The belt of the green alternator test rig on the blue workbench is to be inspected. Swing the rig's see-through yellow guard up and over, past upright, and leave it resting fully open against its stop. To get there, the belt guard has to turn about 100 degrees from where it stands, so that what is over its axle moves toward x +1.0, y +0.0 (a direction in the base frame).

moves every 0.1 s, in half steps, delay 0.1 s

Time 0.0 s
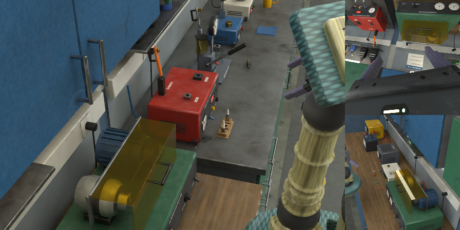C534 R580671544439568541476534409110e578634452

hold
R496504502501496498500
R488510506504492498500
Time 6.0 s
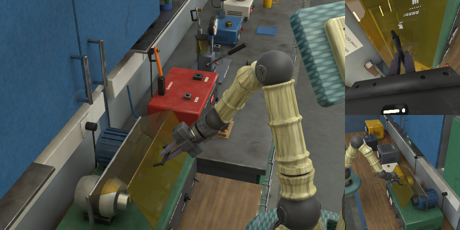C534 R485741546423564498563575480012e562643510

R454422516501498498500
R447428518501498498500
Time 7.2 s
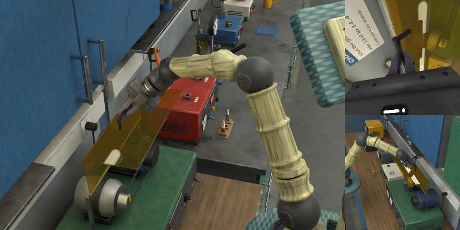C534 R450707556428569497568570478012e547646507

R475498511
R484500508
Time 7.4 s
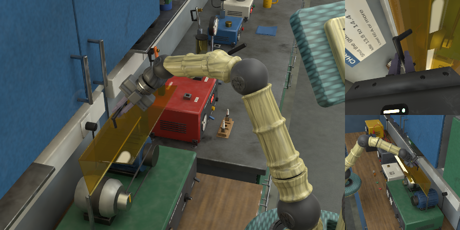C534 R446707558428570497568569478012e545647508

hold
hold
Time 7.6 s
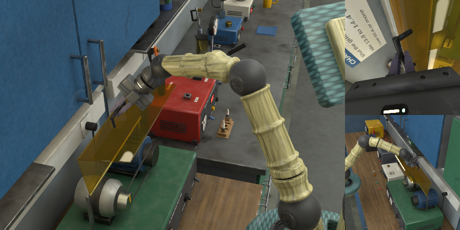C534 R446707558428570497569569478011e544648509

R487500508503498500518
R488500506
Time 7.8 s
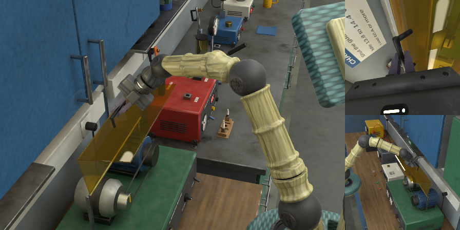C534 R446707558428570496569569478011e544648509

R492502504
R503496500
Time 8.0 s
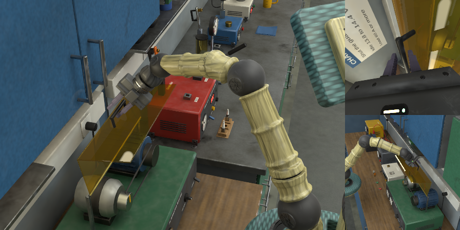C534 R444707559429570497569569478029e543648509

R514488498
R522482501500500500506
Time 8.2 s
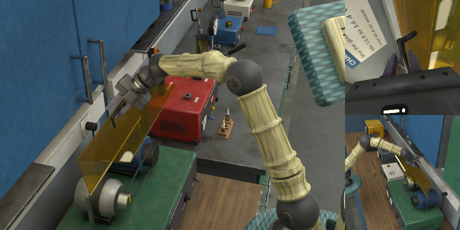C534 R444707559429570497569569479029e543648509

R536470501
R553456499500500500519
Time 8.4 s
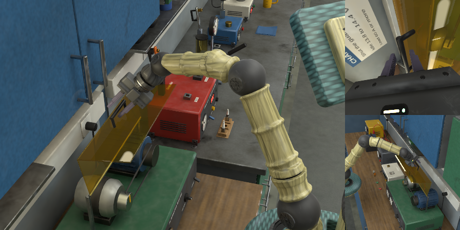C534 R447705559429570497569569479035e545647508

R572446493
R584442489500500500533
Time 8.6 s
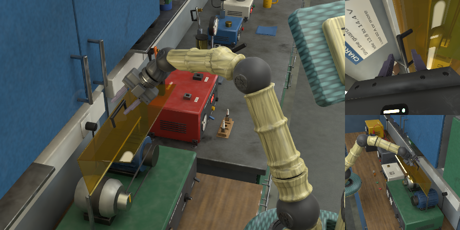C534 R452700559429570497569569479054e549645506

R587444486
R585450485499500502536
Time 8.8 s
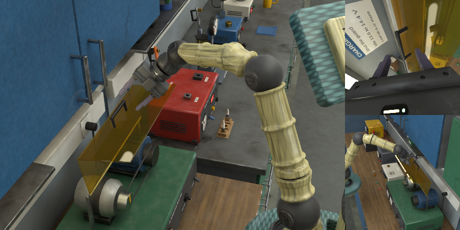C534 R461694557429570497569569479075e555641502

R578456485
R567464487
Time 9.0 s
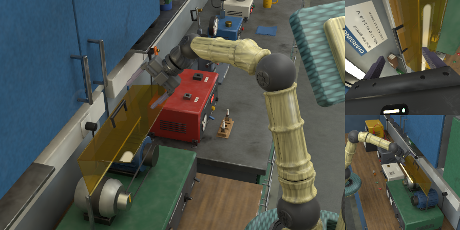C534 R470688556428569497568570479108e561638497

R547474490
R529486494
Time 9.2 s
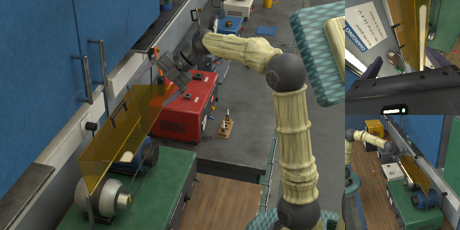C534 R478684554428569497568570479110e566636492

R511494498
hold
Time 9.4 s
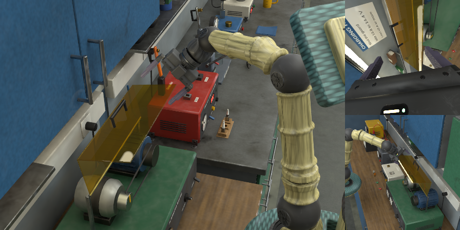C534 R482683553428569497568570479110e567635490

hold
R500500500
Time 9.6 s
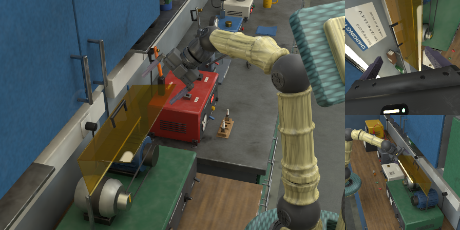C534 R482682553428569497568570479110e568635490

hold
hold
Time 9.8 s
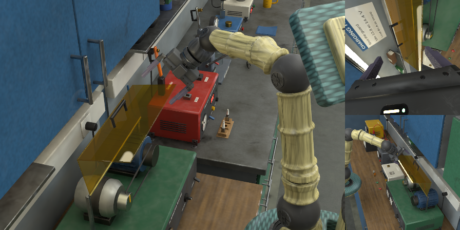C534 R482682553428570497569570479110e568635490

hold
hold
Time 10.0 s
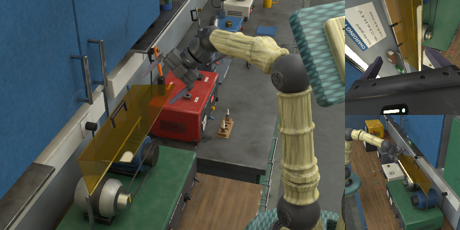C534 R482682553428570497569570479110e568635490

hold
hold
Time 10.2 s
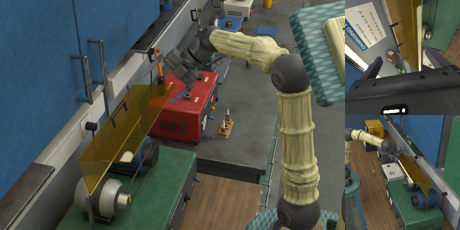C534 R482682553428570497569570479110e568635490

hold
hold
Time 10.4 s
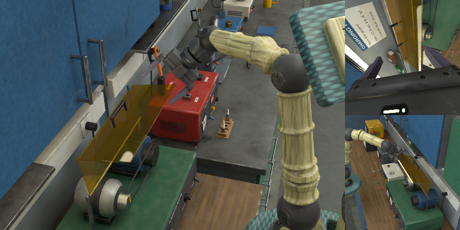C534 R482682553428570497569570479110e568635490

done
